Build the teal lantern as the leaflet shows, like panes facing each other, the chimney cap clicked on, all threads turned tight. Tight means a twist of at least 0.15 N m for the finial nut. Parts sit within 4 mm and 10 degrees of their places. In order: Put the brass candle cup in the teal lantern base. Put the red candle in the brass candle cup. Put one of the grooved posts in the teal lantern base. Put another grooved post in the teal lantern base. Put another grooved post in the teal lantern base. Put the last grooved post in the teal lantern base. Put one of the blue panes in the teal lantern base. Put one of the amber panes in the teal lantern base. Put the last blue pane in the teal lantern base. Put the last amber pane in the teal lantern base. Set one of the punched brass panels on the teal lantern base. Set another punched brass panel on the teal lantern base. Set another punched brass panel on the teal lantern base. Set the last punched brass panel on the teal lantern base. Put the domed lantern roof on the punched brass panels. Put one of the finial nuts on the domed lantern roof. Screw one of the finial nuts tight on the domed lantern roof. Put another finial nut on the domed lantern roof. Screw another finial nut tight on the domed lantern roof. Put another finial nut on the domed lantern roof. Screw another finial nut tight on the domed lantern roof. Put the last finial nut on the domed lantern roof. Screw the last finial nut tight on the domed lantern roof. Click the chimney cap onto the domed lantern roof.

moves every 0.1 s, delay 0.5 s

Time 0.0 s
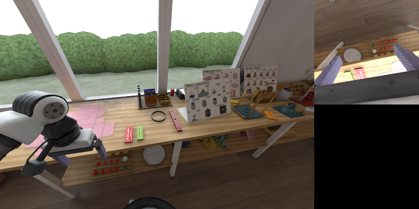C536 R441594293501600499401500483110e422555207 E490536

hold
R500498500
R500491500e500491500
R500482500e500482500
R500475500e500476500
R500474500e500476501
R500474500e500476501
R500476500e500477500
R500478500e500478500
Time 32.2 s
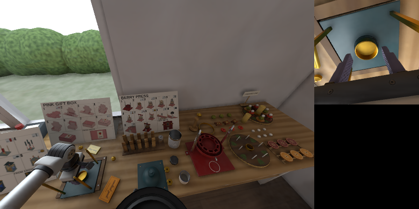C539 R404654296487599498516500401062e417576210 E493539

R506446509
R512450519500503499500
R520461532500509499500
R526473541500515500500
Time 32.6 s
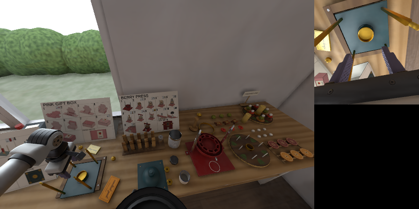C539 R404630296486599498516500401062e420565208 E493539

R530485547500517500500
R532491549500516500500
R532493550500516500500
R532494550501516500500
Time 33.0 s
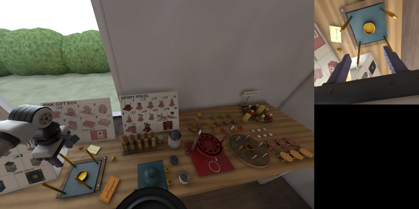C539 R408609303487599499511500401068e419555214 E493539

R532494549501516500500
R532494549501515500500
R532493549500516500500
R533494549500516500500
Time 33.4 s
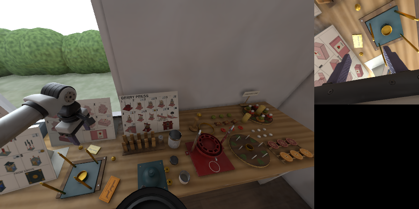C539 R421604323487599501487500401068e416551234 E493539

R533493549501515500500
R532493549501515500500
R532493549501516501500
R532494549501516501500
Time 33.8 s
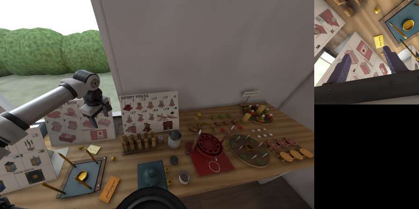C539 R432602341488599505468500405068e415550250 E493539

R532495549501516500500
R532496549501515500500
R531497548501515500500
R529498545501514500500
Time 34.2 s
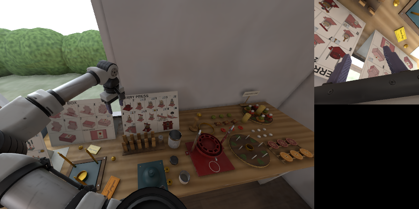C539 R447599365489599508444500417068e422550277 E493539

R523499535501511500500
R516500524501508500500
R508500513
R502500505500502500500
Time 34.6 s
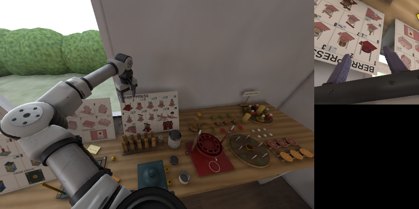C539 R461597385491599510427500431068e432551297 E493539

hold
hold
hold
B500501500
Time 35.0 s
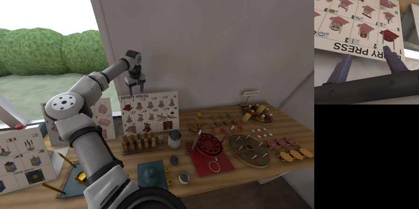C539 R468597396493599512419501441068e440553306 E493539

B500503500
B500505500
B500508500
B500510500
B500513501
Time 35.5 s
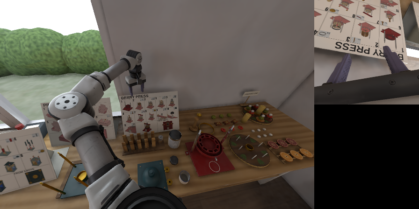C539 R468597396493599512419501441068e440553307 E493539

B500515501
B500517501
B500519500
B500521500
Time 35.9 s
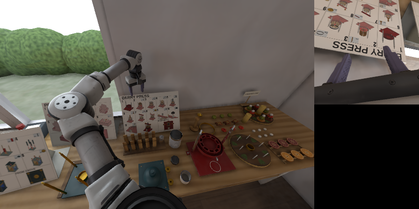C539 R468597396493599512419501441068e440553307 E493539

B500523500
B500525501
B500527501
B500529501
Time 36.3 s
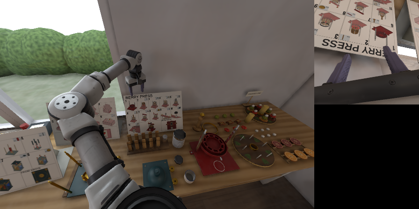C539 R468597396493599512419501441068e439553306 E493539

B501531501
B501533501
R500500500 B500535501
B500536501
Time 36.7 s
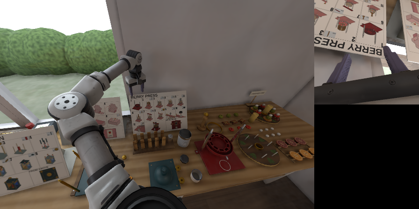C539 R468597396493599512419501441068e439553306 E493539

B500537501
B500539501
B500540501
B500542502
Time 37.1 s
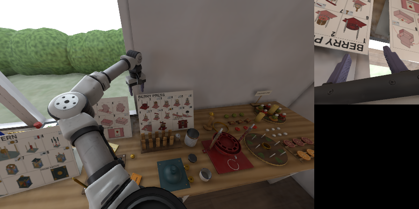C539 R468597396493599512419501441068e438553306 E493539

B500543502
B500544501
B500544501
B500545501
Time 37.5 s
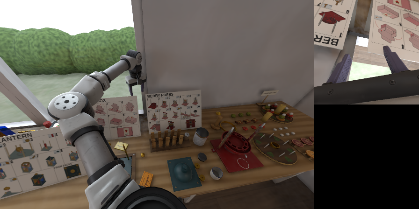C539 R468597396493599512419501441068e438553306 E493539

B501546502
B501547502
B500548501
B500548501
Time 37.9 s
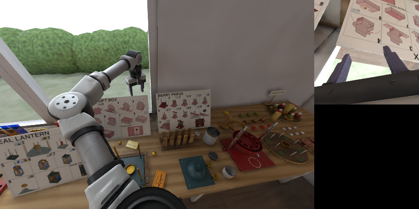C539 R468597396493599512419501441068e438553306 E493539

B500548501
B500548502
B500548502
B500548502
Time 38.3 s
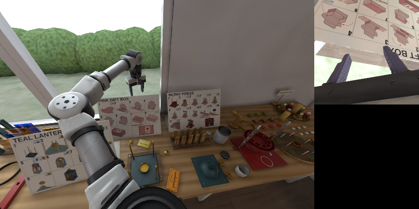C539 R468597396493599512419501441068e438553306 E493539

B500548501
B501548501
B501548501
B500547501
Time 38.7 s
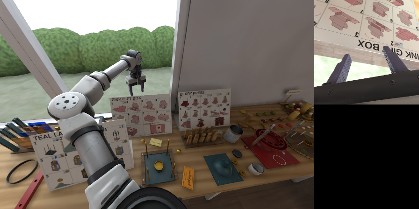C539 R468597396493599512419501441068e440553307 E493539

B500547501
B500546502
B500545502
B500544502
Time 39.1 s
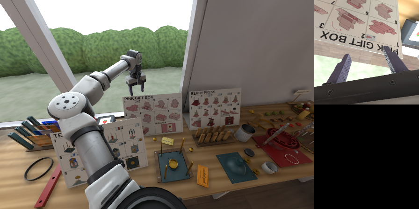C539 R468597396493599512419501441068e440553307 E493539

B500543501
B500542501
B500540501
B501539501
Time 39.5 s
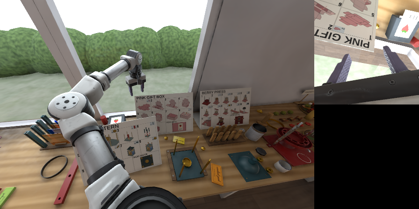C539 R468597396493599512419501441068e438553306 E493539

B501538501
B500537501
B500535501
B500533501
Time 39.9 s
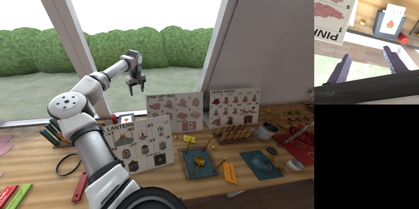C539 R468597396493599512419501441068e440553307 E493539

B500531501
B500530501
B500528501
B500526501
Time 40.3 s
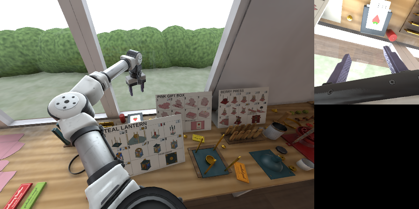C539 R468597396493599512419501441068e439553306 E493539

B500524501
B500522500
B500519500
B500517501
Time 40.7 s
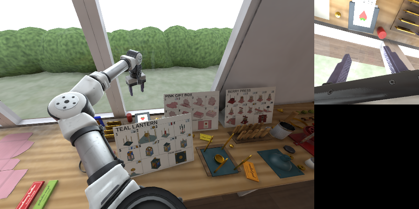C539 R468597396493599512419501441068e440553307 E493539

B500515501
B500513500
B500511500
B500509500
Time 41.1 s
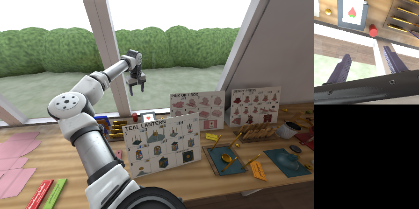C539 R468597396493599512419501441068e440553307 E493539

B500506500
B500504500
hold
hold
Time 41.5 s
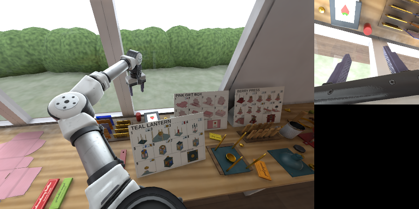C539 R468597396493599512419501441068e440553307 E493539

hold
R499508505
R498518511
R497531516
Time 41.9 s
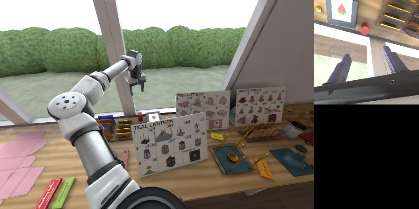C539 R468597396493599512419501441068e440553307 E493539

R497540516
R497547512
R499550507
R499549503
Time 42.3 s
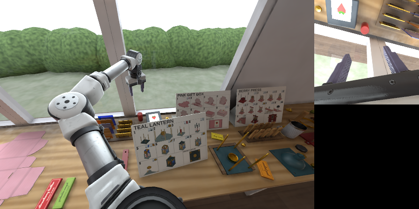C539 R468599398493599512419501441068e441555308 E493539

R500544501
R500534500
R500524500
R500513500
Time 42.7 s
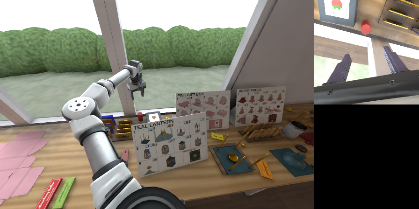C539 R467616403493599511419501441068e442564312 E493539

hold
hold
hold
hold
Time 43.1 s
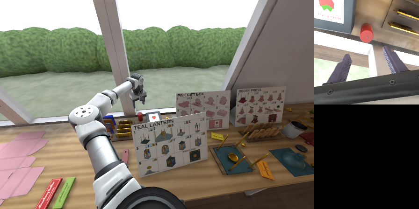C539 R467633404493599512419501441068e441571312 E493539

R499509500500500500488
R498519499
R498527499
R498527499
R499524500
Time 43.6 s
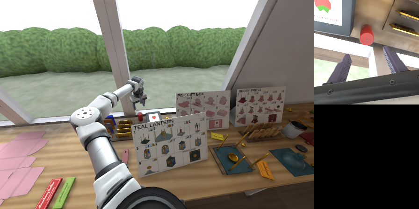C539 R467635404493599512419501441068e440572312 E493539

R499520500
R500519500
R500518500
R500517500
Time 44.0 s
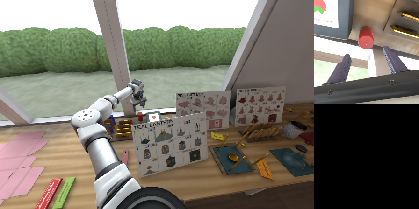C539 R466643403493599511419501441058e440576312 E493539

R500515500500500501500
R500509500
hold
R500500500
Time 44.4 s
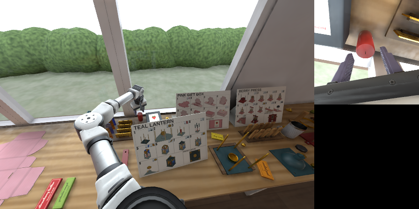C539 R466650403493599512419501441056e440579312 E493539

R500500500500500500460
R500500500500500500460
R500500500500500500460
hold
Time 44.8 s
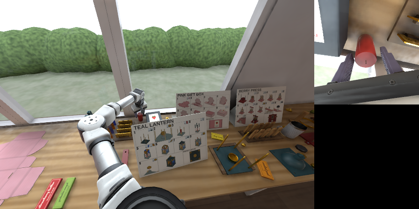C539 R466656403492599512419500441056e441582313 E493539

R500500500500500500460
R500500500500500500460
hold
hold
hold
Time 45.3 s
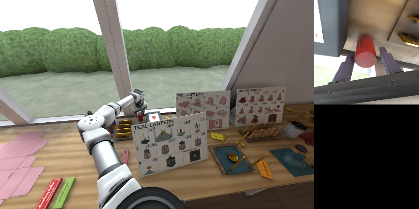C539 R466656403492599512419500441046e441582313 E493539

hold
R500488500
R500475500
R500458500
R500449499
R501443500
R501442500
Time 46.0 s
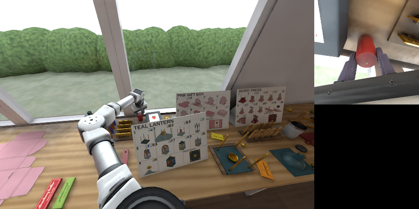C539 R466655403492599512419500441040e441582313 E493539

R501442500
R500442500
R500442499
R503443498
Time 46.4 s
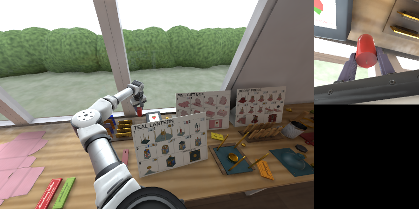C539 R466638403492599512419500441040e440574312 E493539

R513448493500501500500
R524456487500502499500
R537471480500504500500
R545485476500504500500
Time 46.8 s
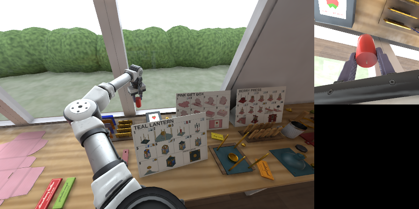C539 R466611403492599512419500441040e442560311 E493539

R550492473500505500500
R551493473500505499500
R551493472499505499500
R551493472499505499500
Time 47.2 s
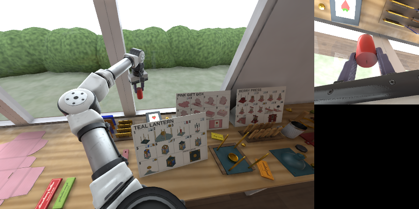C539 R473594400493599512418501443040e445552310 E493539

R551493473500505500500
R551492473500505500500
R551492472500505500500
R551493472499505499500e518496511
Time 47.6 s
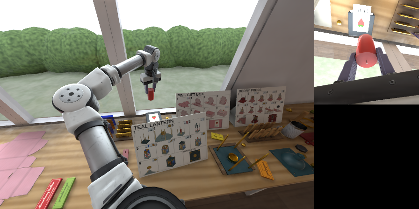C539 R496590387493599513414501450040e446546309 E493539

R551493472499505499500e520507517
R550494472500505500500e523507518
R551495473500505500500
R551496473500505500500
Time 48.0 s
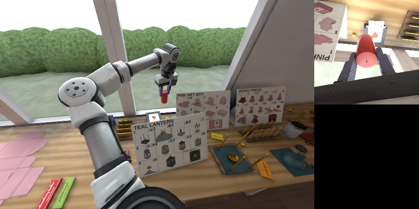C539 R514587377494599513411501455040e450543310 E493539

R551497472500505500500
R551498472500505499500
R551499472500505499500
R551501472500505500500e539503513
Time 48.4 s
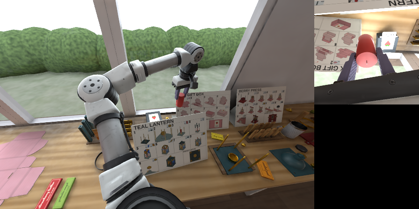C539 R536584366495599514408501462040e459544316 E493539

R551502472500505500500e542511515
R551504472499505499500
R550507472499505499500
R550508472500505500500
